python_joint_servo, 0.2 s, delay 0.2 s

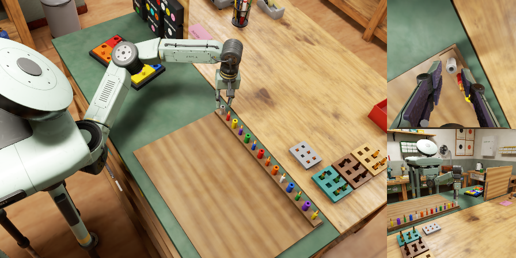R joints -42 114 82 82 -113 -100 -104, 768 -27 993, 0 0 -100, 87 -49 0, 32. Torso joints 594. Base. Camera 130 -726 2079, 35 48 -81, 84 -54 4
arm.servo_j([-0.737, 1.990, 1.439, 1.436, -1.977, -1.745, -1.821])
arm.gripper.move(0.032)
torso.move(0.594)
base.move(0.000, 0.000, 0.000)

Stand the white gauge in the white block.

arm.servo_j([-0.741, 1.978, 1.449, 1.452, -1.968, -1.726, -1.824])
